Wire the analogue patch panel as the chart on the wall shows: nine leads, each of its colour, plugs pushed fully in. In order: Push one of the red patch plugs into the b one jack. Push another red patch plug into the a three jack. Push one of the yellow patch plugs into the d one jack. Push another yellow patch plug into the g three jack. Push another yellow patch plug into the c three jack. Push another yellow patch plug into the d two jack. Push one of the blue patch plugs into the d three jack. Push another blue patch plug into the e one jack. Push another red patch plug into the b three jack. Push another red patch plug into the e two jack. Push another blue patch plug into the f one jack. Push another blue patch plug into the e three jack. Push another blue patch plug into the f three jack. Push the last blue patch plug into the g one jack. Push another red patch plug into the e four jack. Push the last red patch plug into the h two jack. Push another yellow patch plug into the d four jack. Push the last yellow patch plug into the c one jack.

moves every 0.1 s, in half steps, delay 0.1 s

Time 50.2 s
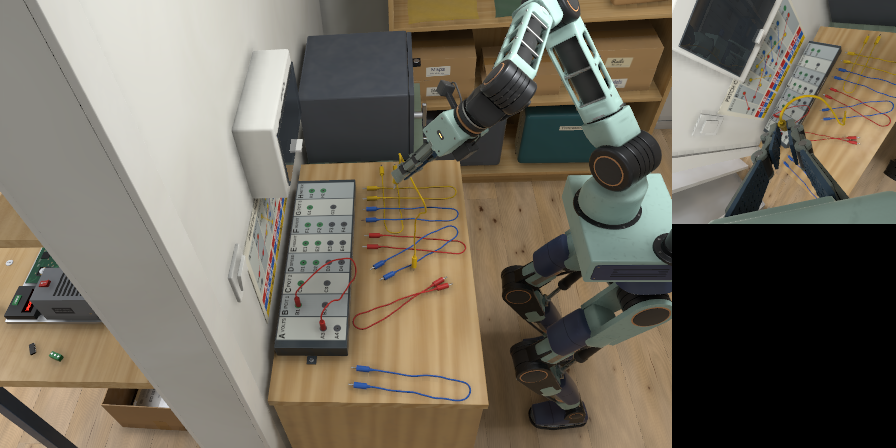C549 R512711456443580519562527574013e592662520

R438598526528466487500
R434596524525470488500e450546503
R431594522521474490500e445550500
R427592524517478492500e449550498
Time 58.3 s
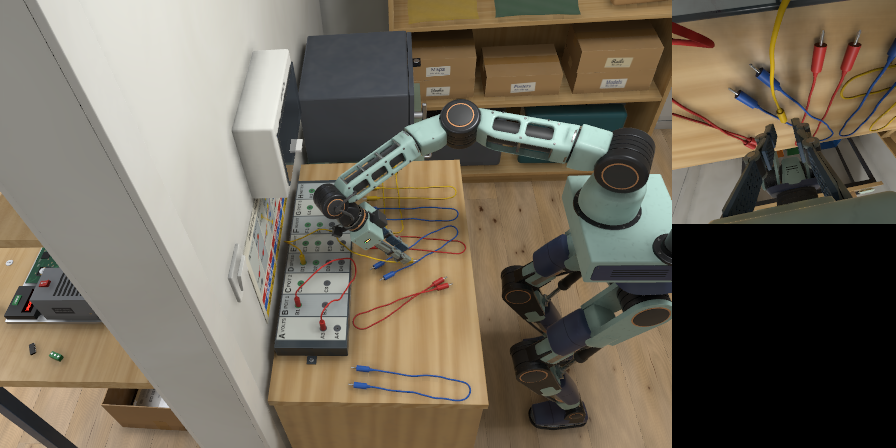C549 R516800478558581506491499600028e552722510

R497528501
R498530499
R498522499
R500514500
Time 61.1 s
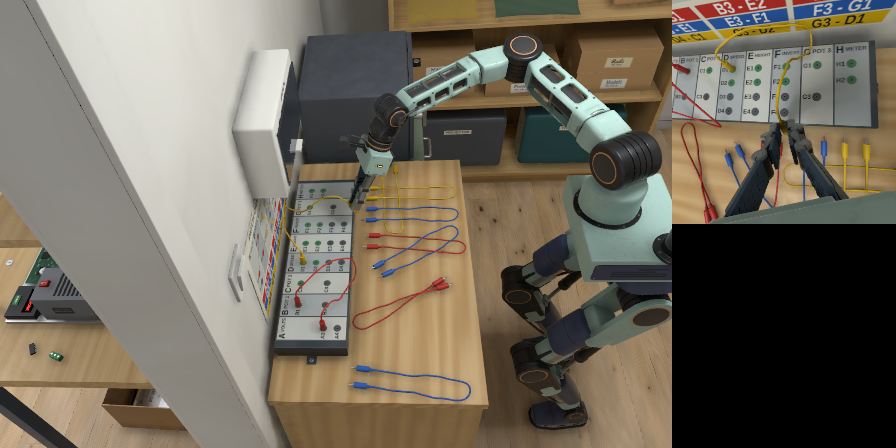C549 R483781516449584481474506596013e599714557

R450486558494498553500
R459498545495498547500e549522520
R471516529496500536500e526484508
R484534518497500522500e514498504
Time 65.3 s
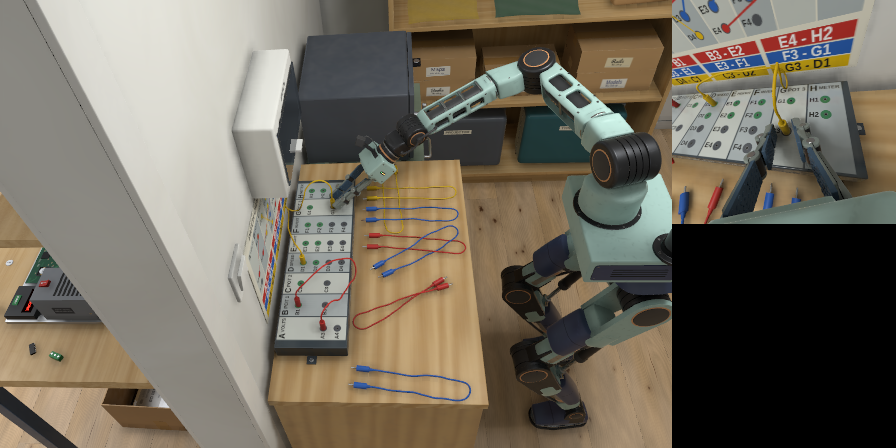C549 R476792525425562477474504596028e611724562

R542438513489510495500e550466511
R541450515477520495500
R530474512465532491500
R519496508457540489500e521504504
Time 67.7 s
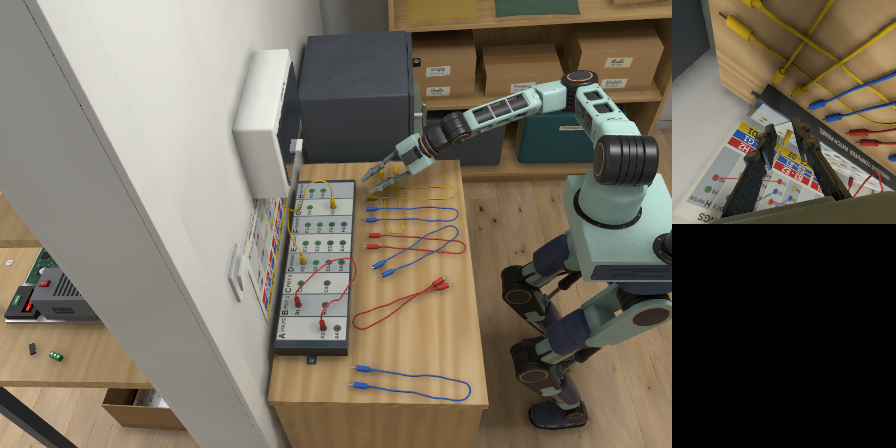C549 R500792536419559496543554427028e641747563

R510510507451540499500e513504499
R508510505452538500500e507498500
R508512503457538500500e504496501
R508514503461534501500e504496501
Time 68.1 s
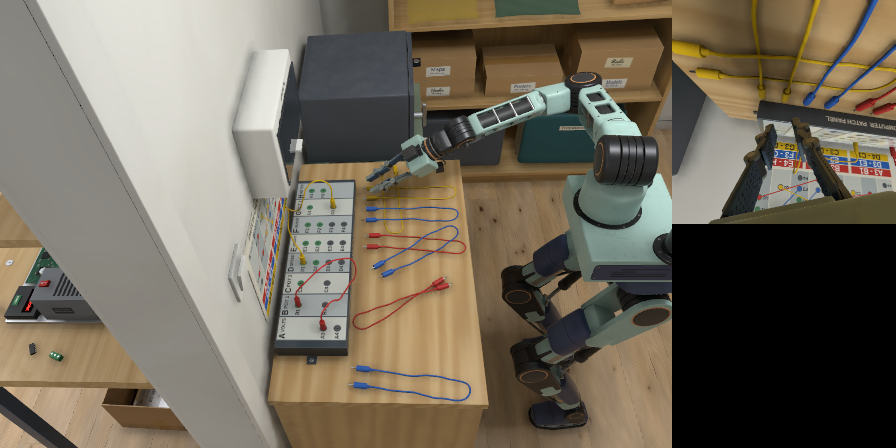C549 R502794537418558500513519403028e642748563

R505514503464528500500e500498500
R502520501473522501500e501508498
R500526500486512500500e499512497
R501524498494504501500e497506498
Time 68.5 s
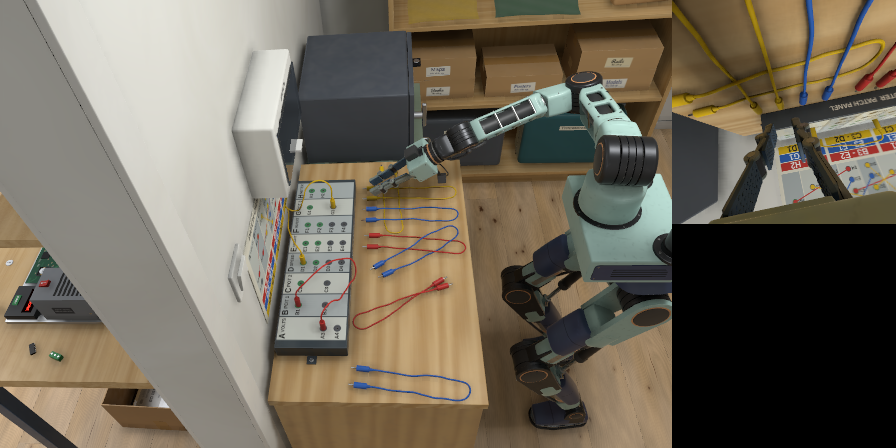C549 R503799537418557502497499400028e643749563

R500512500e496500499
R500502500500500500500e500500500
hold
hold
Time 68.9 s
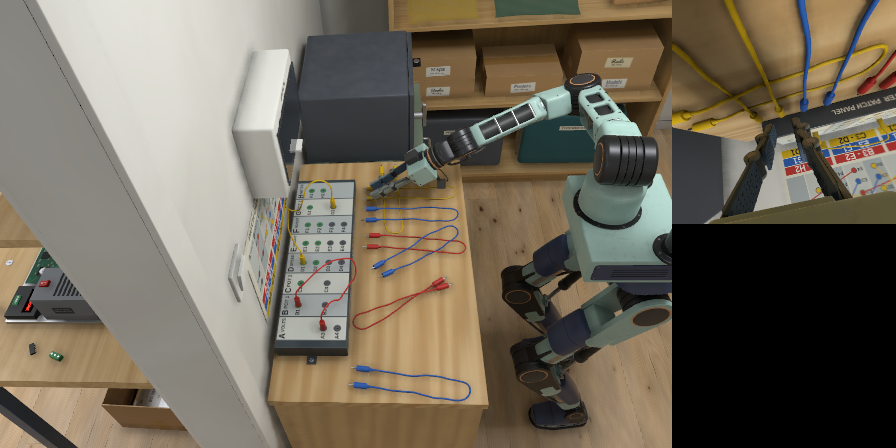C549 R503800537418557502497498400028e643749563

R500516500501502498500e490498501
R498530499501504498500e487498501
R497530501501504498500
R500522500
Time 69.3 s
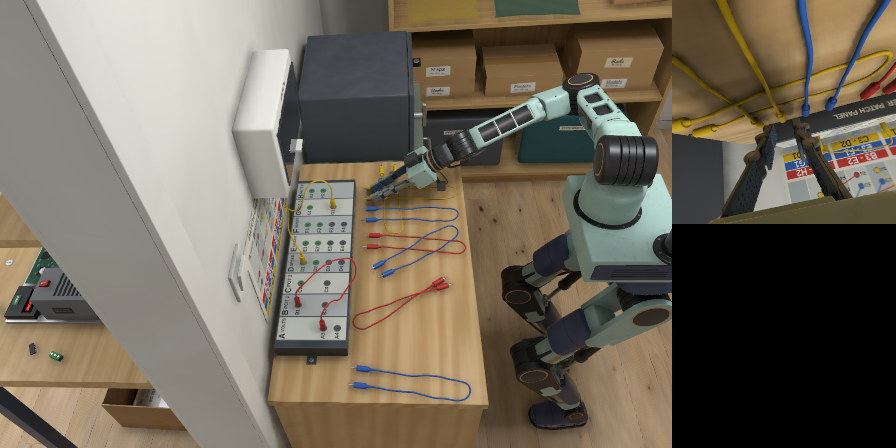C549 R502804537418558504495499400028e641749563

R500512500
R500506500
hold
hold
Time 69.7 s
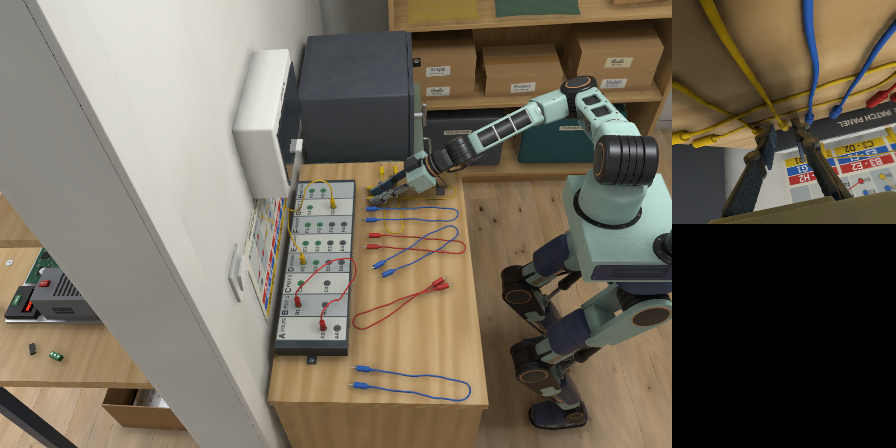C549 R502807537419558504494499400028e641751562

R500500500500500500472
hold
hold
hold
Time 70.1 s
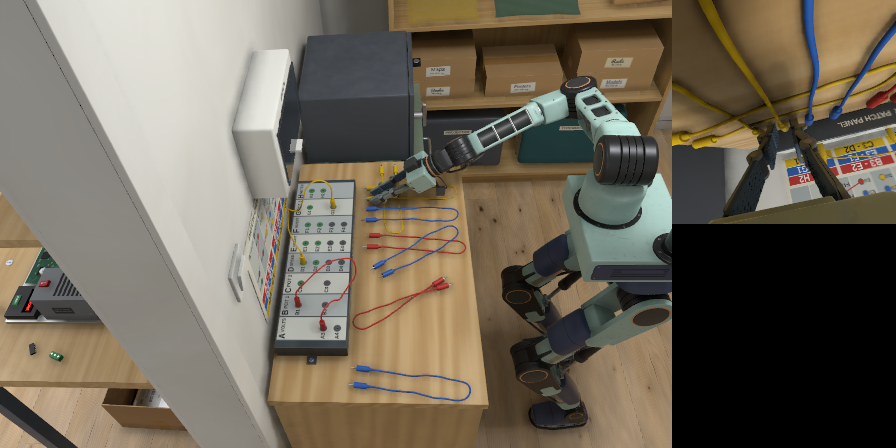C549 R502807537419558504494499400013e641751562

hold
hold
hold
hold
R509464501
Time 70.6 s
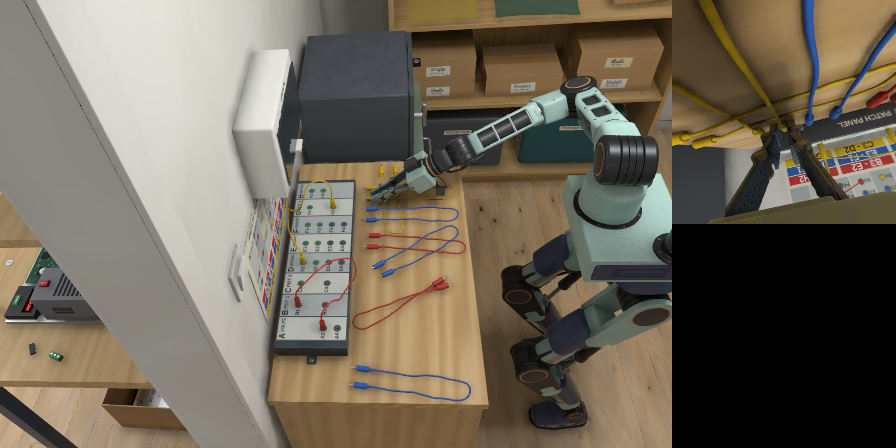C549 R502807537419558504494499400013e641751562

R516424501
R522402500
R522398500503498499500e521410511
R525388502504498498500e524402506
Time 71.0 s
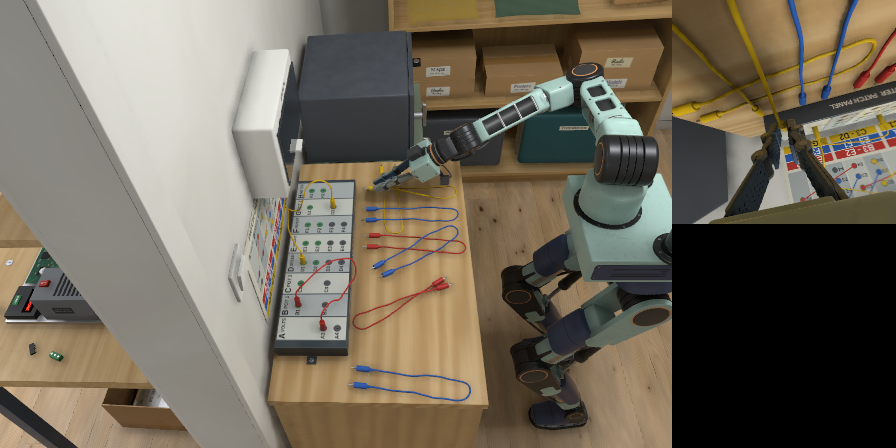C549 R507788537419558505494500400013e645735565

R525380502504498498500
R524380499506498499500
R524380499506496499500
R526380500506496499500e536386471
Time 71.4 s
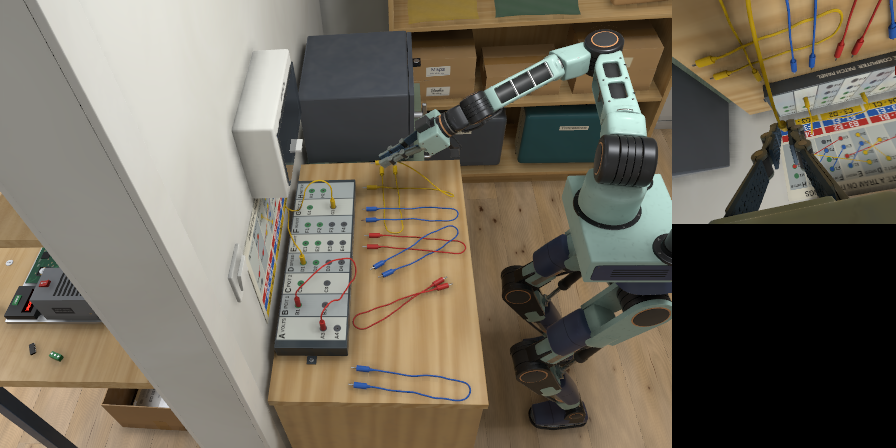C549 R512762537420559506496504400013e650709563

R525378502506496499500e540398464
R525378502506496499500e539408459
R523378501506496499500e538426460
R525378502507496500500e535448465
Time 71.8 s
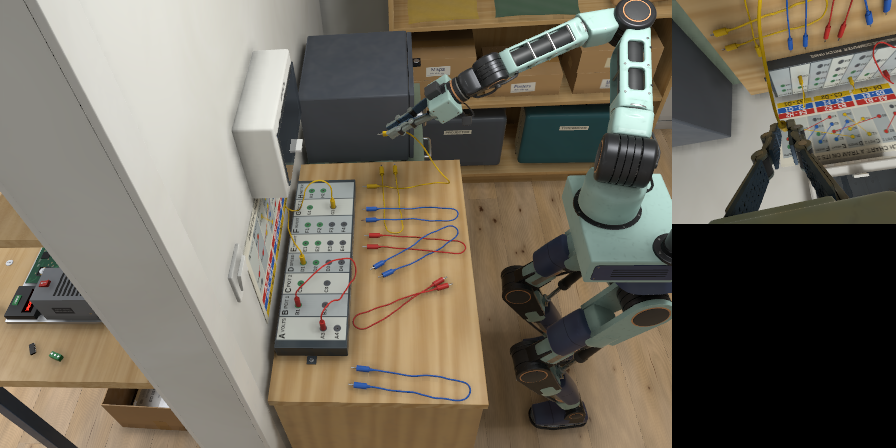C549 R517739538420560506498508400013e659689554

R525380502507496500500e529466474
R525380502508496498500e520476480
R525378502508496498500e511480483
R523378501508496498500
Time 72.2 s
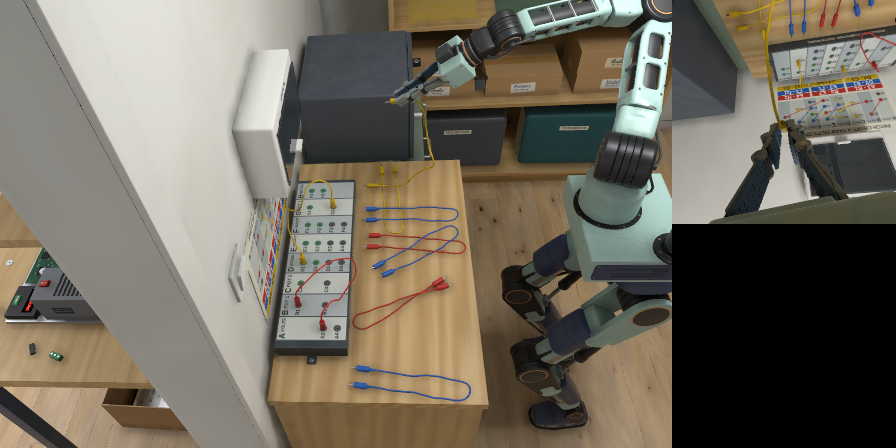C549 R524710537421561508501515401013e664682549

R523378501509496497500
R523378498512494496500
R524378496512494496500
R520376494515492495500
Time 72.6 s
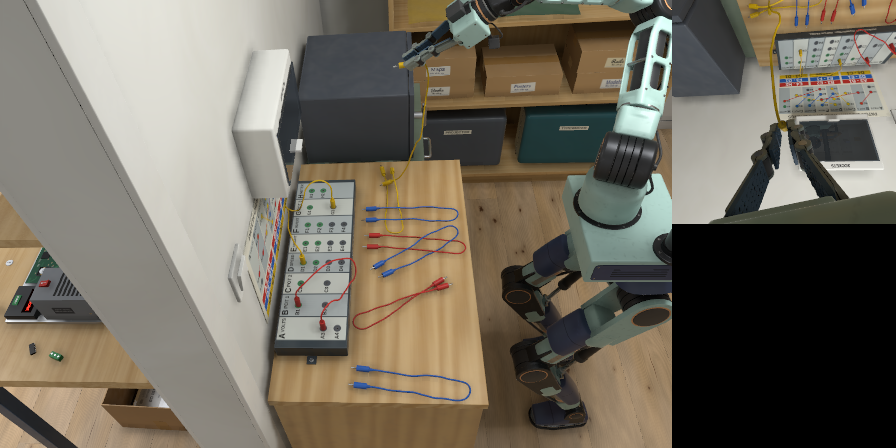C549 R529684537423563510506523403013e662676545

R517380489519490493500
R510394478527486491500
R504412469534484489500
R498448477524488492500
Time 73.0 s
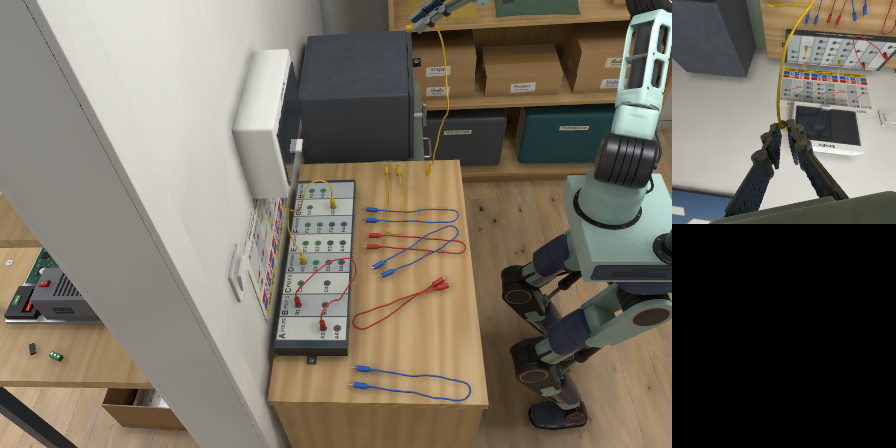C549 R532662532426566514518539410013e654665539

hold
R499498504
hold
hold
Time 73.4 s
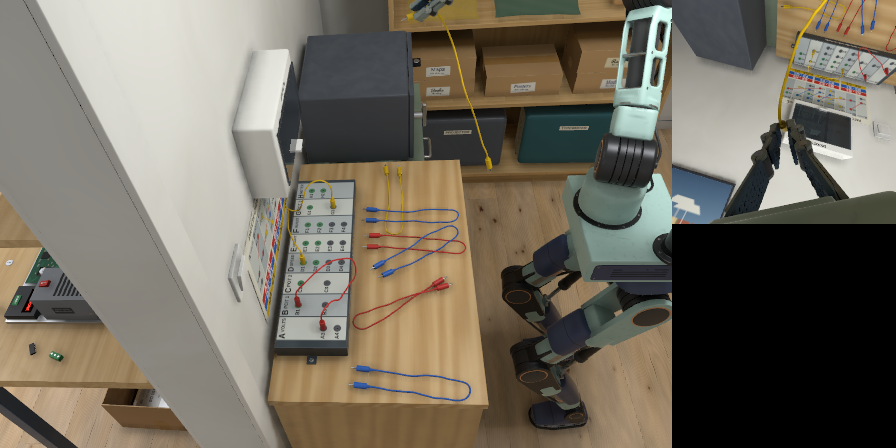C549 R531659531427566515521543412013e652663538

hold
hold
hold
hold
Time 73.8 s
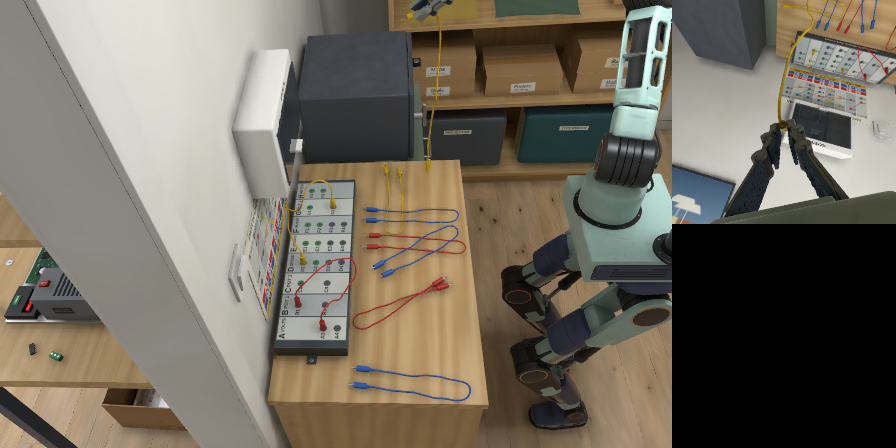C549 R531659531427566515520543412013e652663538

hold
hold
hold
hold
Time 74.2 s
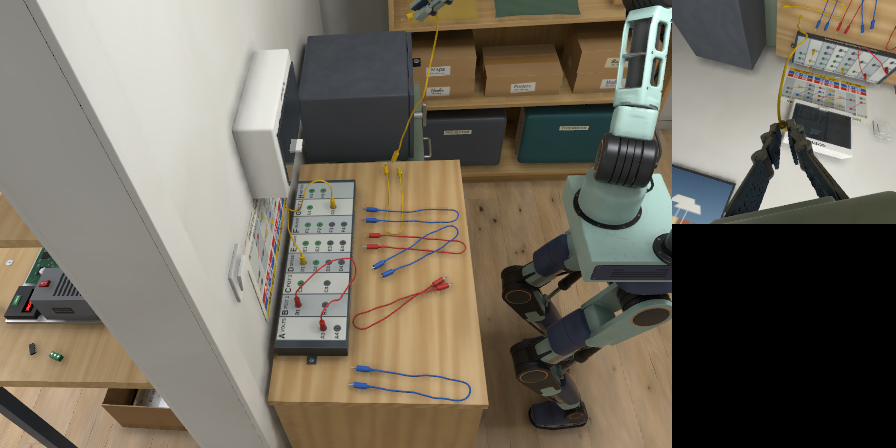C549 R531659531427566515520543412013e652663538

hold
hold
hold
hold
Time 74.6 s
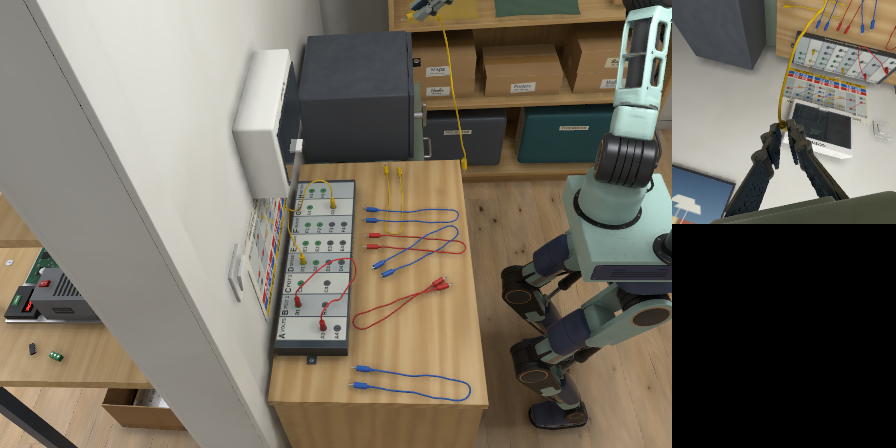C549 R531659531427566515520543412013e652663538

hold
hold
hold
hold
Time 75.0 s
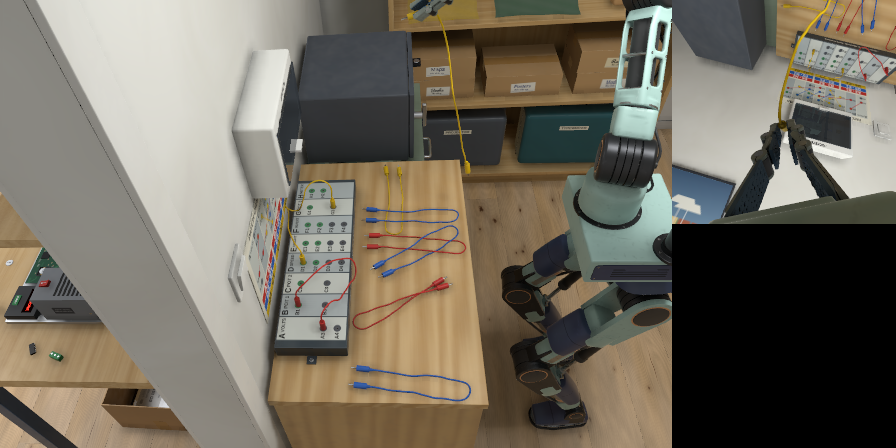C549 R531659531427566515520543412013e652663538

hold
hold
hold
hold
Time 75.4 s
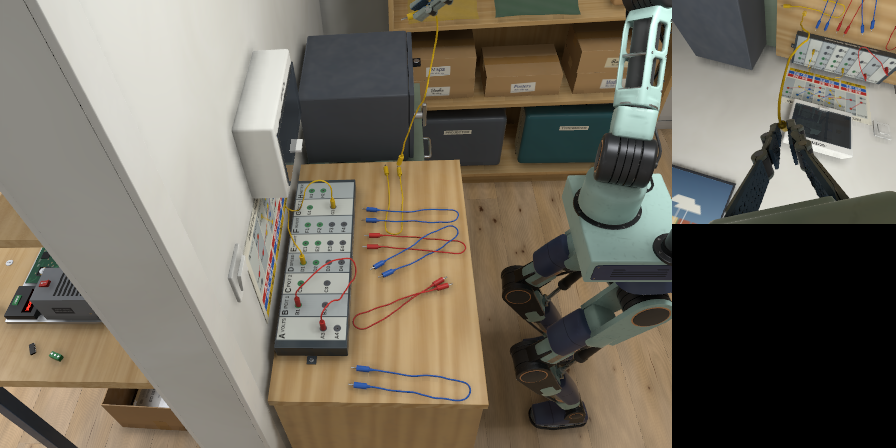C549 R531659531427566515520543412013e652663538

hold
hold
hold
hold
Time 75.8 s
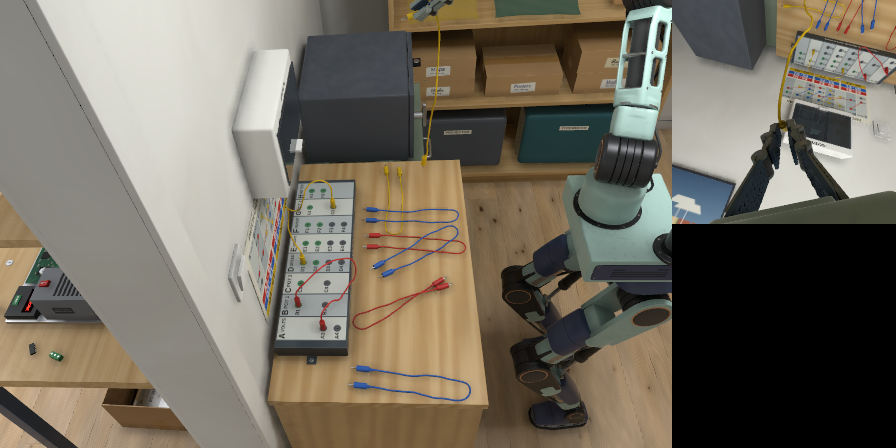C549 R531659531427566515520543412013e652663538

hold
hold
hold
hold
